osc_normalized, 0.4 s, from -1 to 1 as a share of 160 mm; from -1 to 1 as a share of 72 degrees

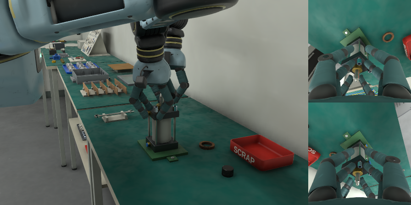R 370 -71 129, 13 18 -97, -81 58 1, 19, tips 18 -18 131, 19 18 131, -19 16 131, -19 -17 131. L 445 13 129, -13 -18 -98, 81 -59 0, 21, tips 19 19 131, 19 -19 131, -19 -18 131, -19 18 131. Base. Camera 120 -714 359, 35 89 -29, 93 -36 -1

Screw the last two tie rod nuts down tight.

[0.085, -0.011, 0.001, 0.003, 0.002, 0.547, 0.87, 0.000, 0.042, 0.000, 0.000, -0.043, 0.000, 0.000, -0.033, -0.001, 0.000, 0.039, 0.000, -0.083, 0.008, 0.001, -0.001, 0.003, 0.548, 0.86, 0.000, -0.048, 0.000, 0.000, 0.040, 0.006, 0.000, 0.045, 0.000, 0.000, -0.049, -0.001, 0.000, 0.000, 0.000]
